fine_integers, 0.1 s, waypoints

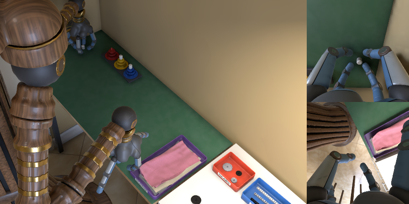R 299 -212 974, -1 5 -100, 54 -84 -5, 28, tips 0 -24 179, 146 0 157, 0 24 179, -146 0 158. L 399 674 800, 0 0 -100, -88 47 0, 50, tips 0 36 179, 34 0 178, 0 -34 178, -35 0 178. Base. Camera 21 -1018 2297, 29 59 -75, 91 -41 3
29889,-21241,97421,-29674,-8701,-14,2804,0,-2405,17858,14610,-6,15740,29,2359,17903,-14581,-4,15757,39891,67443,79969,16085,-26960,-6,5007,0,3555,17868,3446,-31,17844,-1,-3412,17846,-3519,22,17826,0,0,0

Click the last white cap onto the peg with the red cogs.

29883,-21255,97419,-29630,-8547,-64,2800,0,-2311,17887,14576,-7,15762,32,2296,17864,-14574,-4,15738,40597,67967,79938,16118,-27033,-1,3632,0,2815,17915,2813,-31,17894,-1,-2811,17881,-2836,23,17874,-1,12,-4
